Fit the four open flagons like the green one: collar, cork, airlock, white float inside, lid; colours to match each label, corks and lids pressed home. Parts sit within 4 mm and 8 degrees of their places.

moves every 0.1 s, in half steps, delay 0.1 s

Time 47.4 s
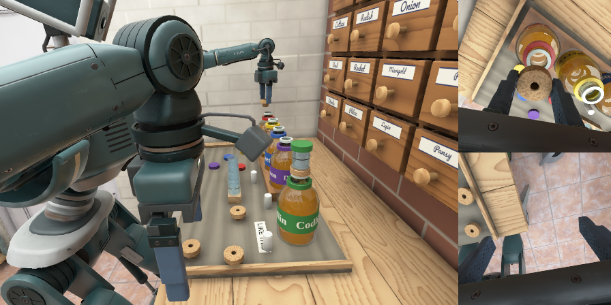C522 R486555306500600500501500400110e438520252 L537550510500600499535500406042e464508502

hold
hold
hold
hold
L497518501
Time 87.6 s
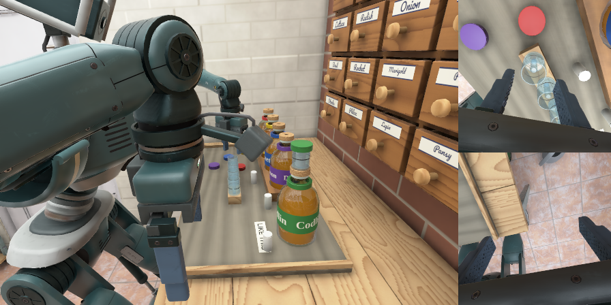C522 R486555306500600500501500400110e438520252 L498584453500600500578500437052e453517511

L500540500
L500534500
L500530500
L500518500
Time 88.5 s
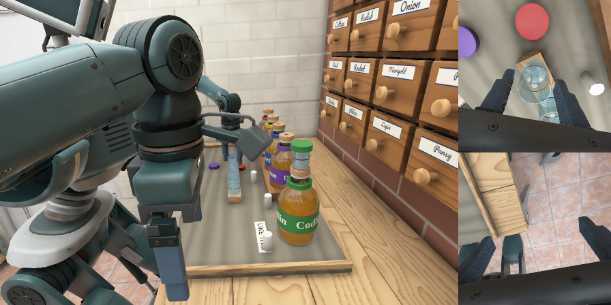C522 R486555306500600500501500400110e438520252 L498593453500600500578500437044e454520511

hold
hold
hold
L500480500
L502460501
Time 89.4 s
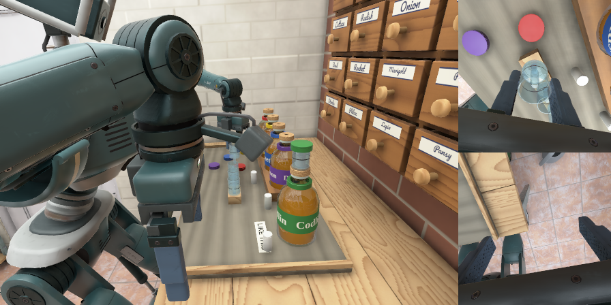C522 R486555306500600500501500400110e438520252 L501577457500600500577500436037e450516512

L544428564500512500500e485488504
L546432567500512500500
L548436569503512499500
L548438569503512499500
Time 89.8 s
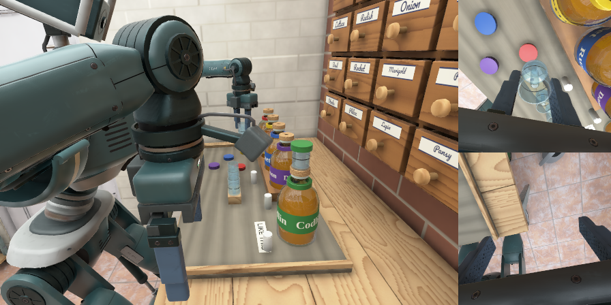C522 R486555306500600500501500400110e438520252 L512560473500600500570500428037e448513512

L549438570501514498500
L548442571500514500500
L549444574502514501500
L551446575503514499500
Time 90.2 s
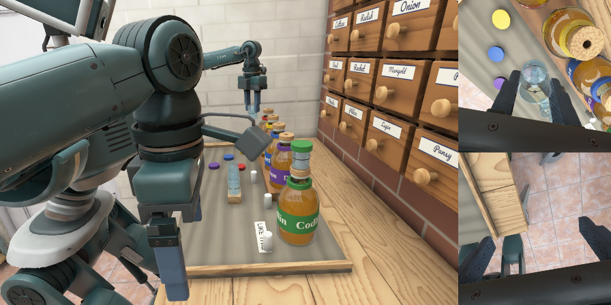C522 R486555306500600500501500400110e438520252 L523548488500600499562500422037e452510510

L553446575503514499500e535470473
L552452576503514499500
L551460575503514499500
L547472570503512499500
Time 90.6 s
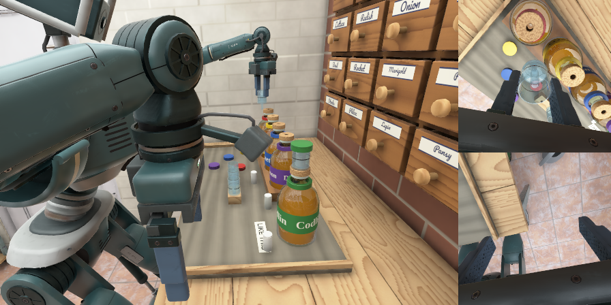C522 R486555306500600500501500400110e438520252 L534538504500600499554500416037e460505504

L535486552503508499500
L524496533
L513502516
hold
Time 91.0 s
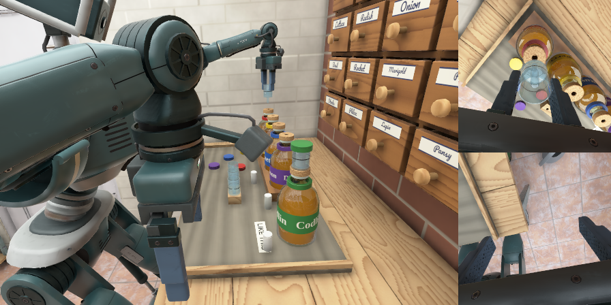C522 R486555306500600500501500400110e438520252 L538537510500600500551500414037e467503498

hold
hold
L498518499
L498534499
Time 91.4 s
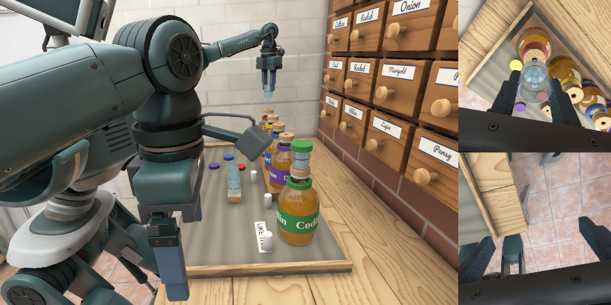C522 R486555306500600500501500400110e438520252 L538538510500600500551500414037e467504499

L498536499
L500528500
L500526500
L500530500
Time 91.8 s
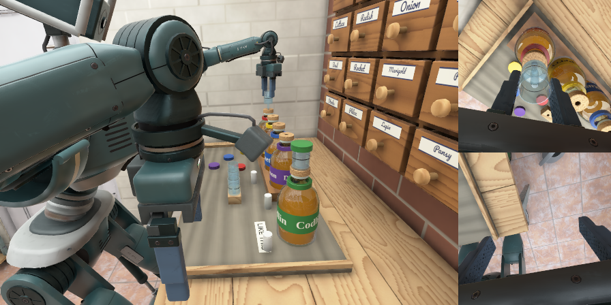C522 R486555306500600500501500400110e438520252 L538546510500600500552500414037e465507501

L498532499
L498526499
L498514499
hold
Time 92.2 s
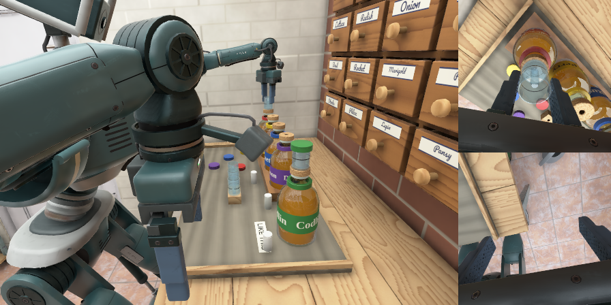C522 R486555306500600500501500400110e438520252 L538550510501600500552500414037e464509503

hold
L500504500499502502512
hold
hold
hold
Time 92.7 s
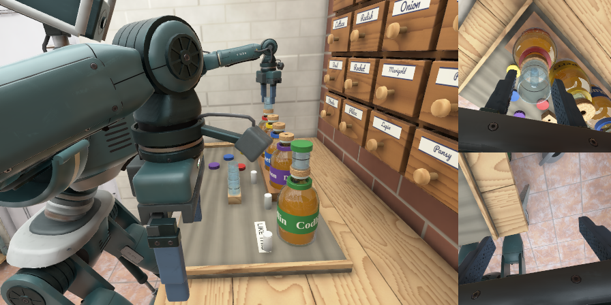C522 R486555306500600500501500400110e438520252 L538551510500600500551500414049e464509502

L498488499
L500472500
L499454494
L496444488500498500500
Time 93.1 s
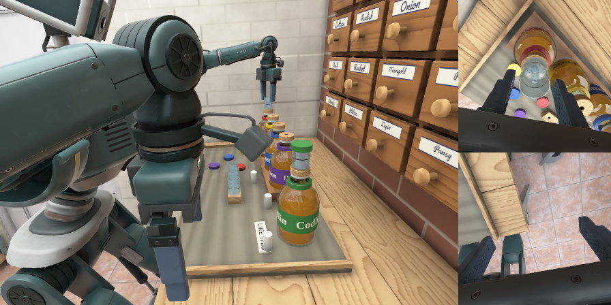C522 R486555306500600500501500400110e438520252 L538545509500600500551500414049e465507501

L484456470500496500500
L470484444500494500500e468490519
L459510424500490500500e457500529
L455528416498488499500
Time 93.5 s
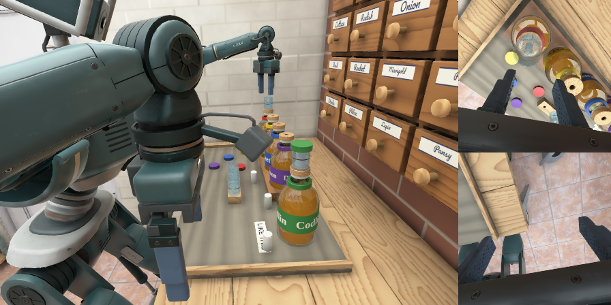C522 R486555306500600500501500400110e438520252 L530541497500600501556501417049e460505504

L455540414497488501500
L455546414497486501500
L455548416497486501500
L456550419499488502500
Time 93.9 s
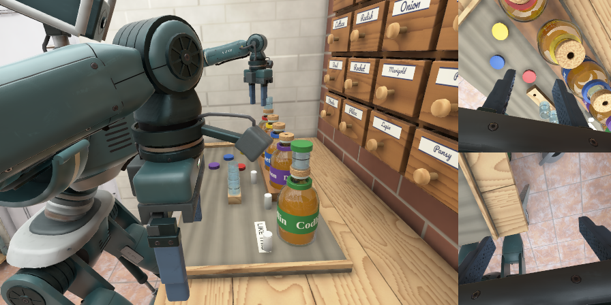C522 R486555306500600500501500400110e438520252 L522550481500600500563500422049e454509509

L457552418499488502500
L457554418498488499500e499506502
L457554420498488499500e503504499
L458554423497488501500e509506497
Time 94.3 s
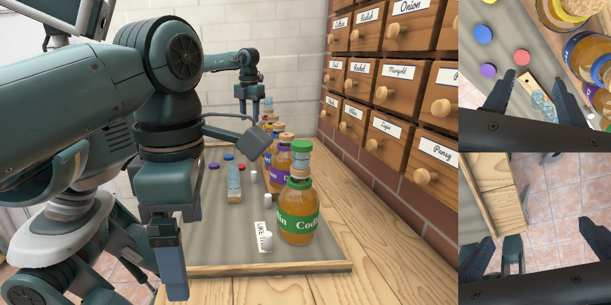C522 R486555306500600500501500400110e438520252 L512561464501600501569500428049e453511510

L456558422497488501500e517506492
L458558423497488501500e522504488
L459554424500488500500
L462552431499490502500
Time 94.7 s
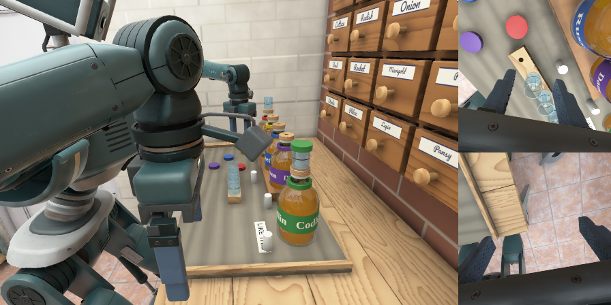C522 R486555306500600500501500400110e438520252 L502574446500600501576500435049e458512507

L469542445
L477530463
L487516479498498499500
L496506492
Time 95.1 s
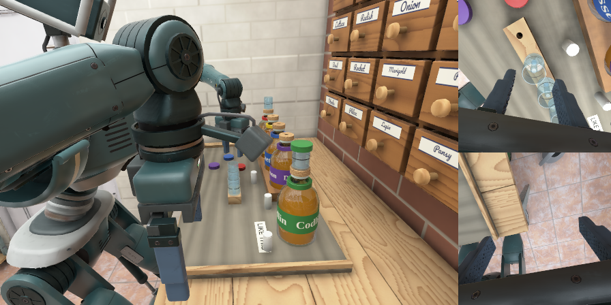C522 R486555306500600500501500400110e438520252 L498580439500600500578500437049e463513504

L501502498500500500500
L502500501
hold
hold
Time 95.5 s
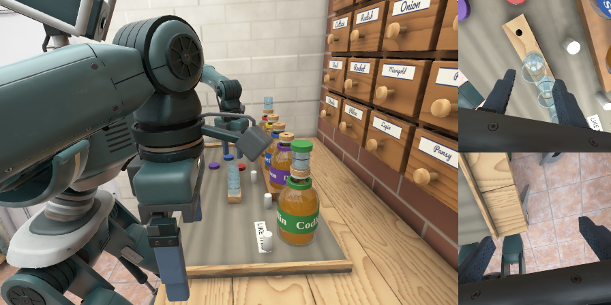C522 R486555306500600500501500400110e438520252 L498580439500600500578500437049e463513504

hold
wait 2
L499518502
L499538502
L497546501
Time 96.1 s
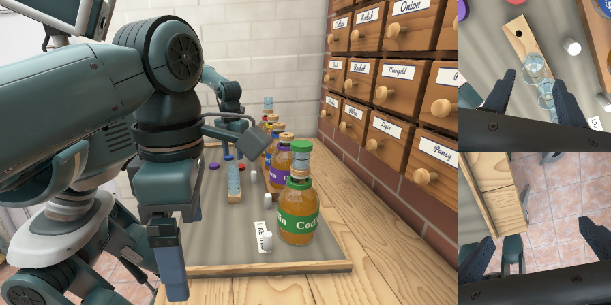C522 R486555306500600500501500400110e438520252 L498585439500600500578500437049e463514504

L500542500
L500536500e508506496
L500528500
L500516500
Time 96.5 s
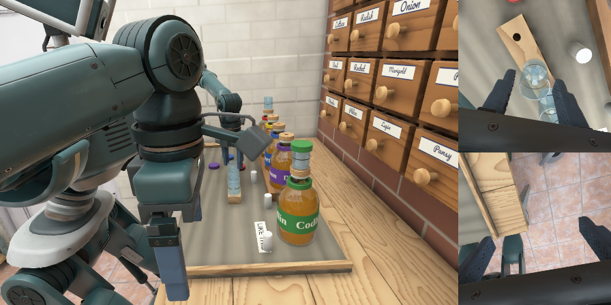C522 R486555306500600500501500400110e438520252 L498592439500600500578500437049e465516504

hold
hold
L500500500500500500486
hold
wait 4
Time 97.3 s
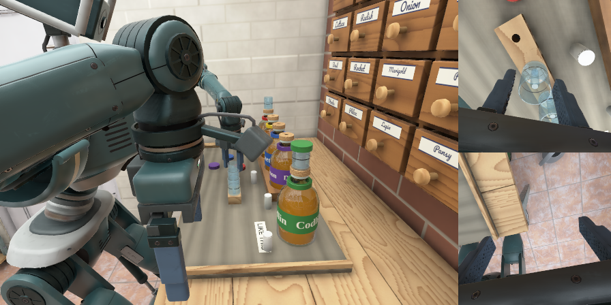C522 R486555306500600500501500400110e438520252 L498593439500600500578500437044e465517504

hold
hold
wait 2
L500480500
L502458501
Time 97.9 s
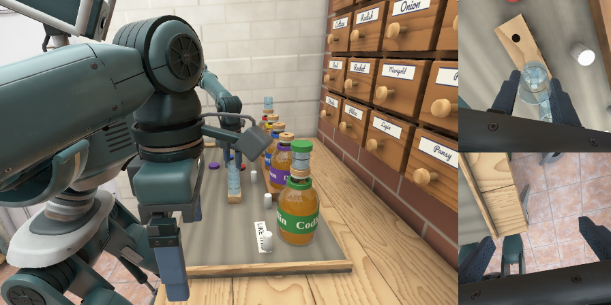C522 R486555306500600500501500400110e438520252 L498592439500600500578500437037e465516504

L509434508
L518420517500504500500
L530414530500510500500
L541416542500516500500
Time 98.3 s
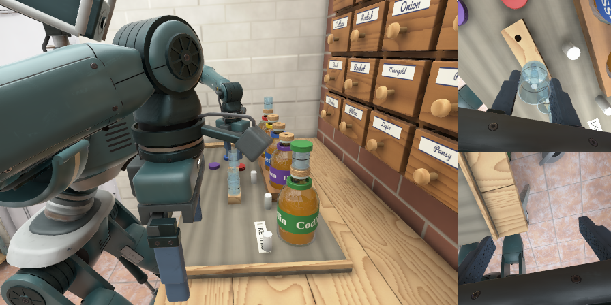C522 R486555306500600500501500400110e438520252 L502575443500600500575500434037e461512506

L548420550500520500500
L551424554502524501500e490478500
L553426557503526499500e496476495
L555430559503526499500
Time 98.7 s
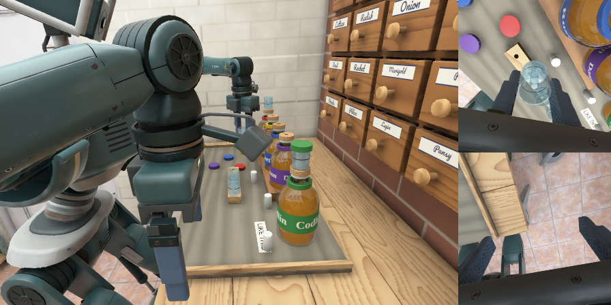C522 R486555306500600500501500400110e438520252 L511560453500600500565500424037e458508506

L558432561500528500500
L560438562500528500500
L563442564503530499500
L562448566503530499500
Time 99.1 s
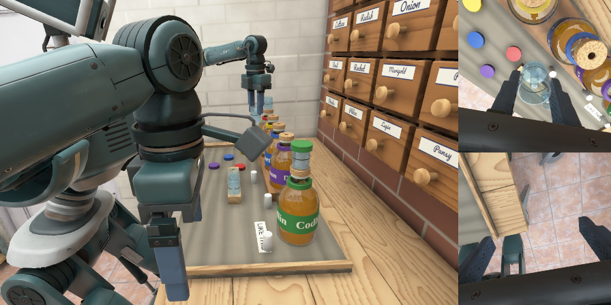C522 R486555306500600500501500400110e438520252 L523546465500600499548500412037e461505503

L560456565501530498500
L558468561501528498500
L545482547503518499500
L529492529503508499500
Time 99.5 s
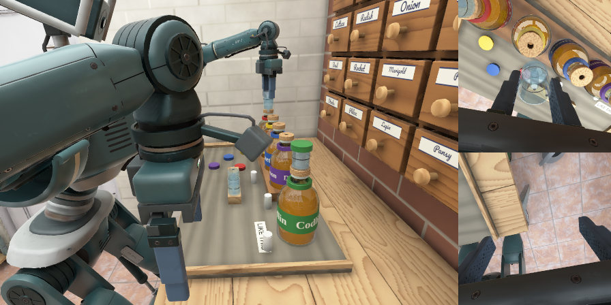C522 R486555306500600500501500400110e438520252 L536537478500600499529499404037e467503498

L514496515
hold
hold
hold
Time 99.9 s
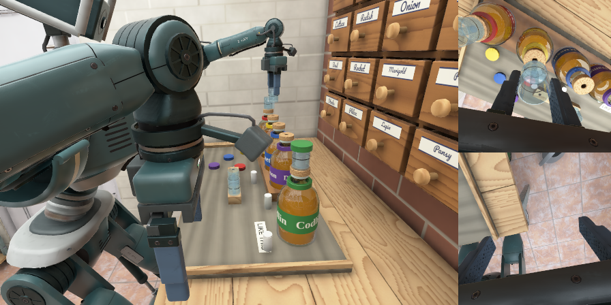C522 R486555306500600500501500400110e438520252 L539537481500600500527500404037e468503497

hold
L498518499
L498534499
L498538499e494508508
L498530499
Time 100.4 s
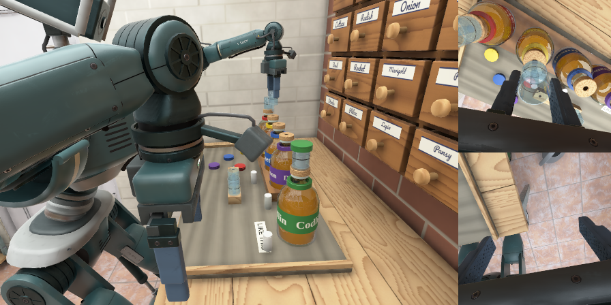C522 R486555306500600500501500400110e438520252 L538541481500600500527500404037e467504498

L500526500
L499530502
L500530500
L500526500
